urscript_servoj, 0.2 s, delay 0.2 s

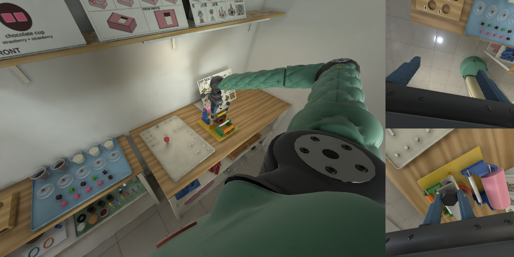R joints 80 82 -101 104 -97 70 128, 628 -627 209, 0 0 -100, 96 -26 0, 29. L joints -8 109 13 104 109 -89 18, 625 634 594, 0 0 -100, 0 -100 0, 110. Torso joints 851. Base. Head -38 47. Camera 122 -49 830, 54 -42 -73, -61 -79 0
servoj([1.3974, 1.4363, -1.7638, 1.8110, -1.6878, 1.2195, 2.2354]) # right
rq_move(187) # right
servoj([-0.1325, 1.8997, 0.2198, 1.8200, 1.9055, -1.5610, 0.3057]) # left
rq_move(0) # left
set_torso([0.851])
set_base([0.000, 0.000, 0.0000])
set_head([-0.6560, 0.8185])

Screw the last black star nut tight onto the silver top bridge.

servoj([1.4111, 1.4342, -1.7818, 1.8099, -1.6860, 1.2161, 2.8982]) # right
rq_move(252) # right
servoj([-0.1331, 1.8990, 0.2192, 1.8206, 1.9044, -1.5598, 0.3060]) # left
set_torso([0.852])
set_base([0.000, 0.000, 0.0003])
set_head([-0.6543, 0.8182])
